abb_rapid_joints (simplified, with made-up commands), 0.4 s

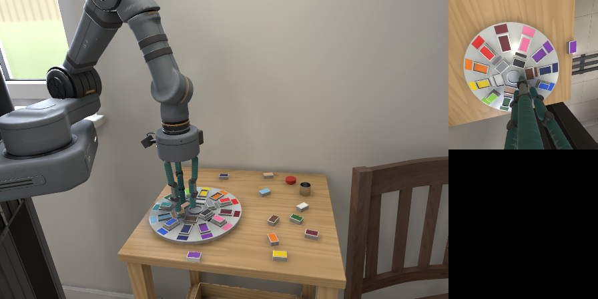R joints -62 103 35 125 -6 23 -50, 365 -60 51, 0 0 -100, 8 -100 0, 29. Torso joints 761. Base. Camera 307 -753 500, 22 89 -41, 97 -26 -4
MoveAbsJ [-62.1,102.6,35.2,124.9,-6.3,23.3,-50.4], v10, fine, tool0;
g_MoveTo 29.3;
Set_torso [761.4];
Set_base [0.0,0.0,0.0];

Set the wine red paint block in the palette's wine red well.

MoveAbsJ [-52.3,91.0,40.0,107.6,-10.3,37.9,-65.4], v300, fine, tool0;
g_MoveTo 35.4;
Set_torso [760.5];
Set_base [-0.1,0.0,0.0];
